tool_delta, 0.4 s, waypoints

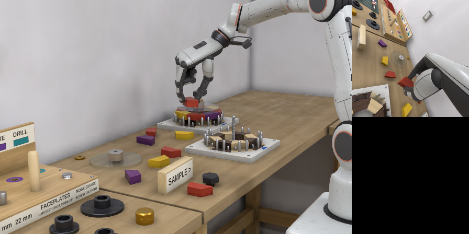R 41 328 1708, -15 98 13, -94 -10 -32, 15, tips 21 41 177, 22 91 178, 9 64 89, -14 60 80, -31 59 73. Base. Camera 503, 0 22 97, 100 1 0

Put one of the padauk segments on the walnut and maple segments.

R534403454506499529485t501516496i502485496m500500500r499501499l501500500 B500500500
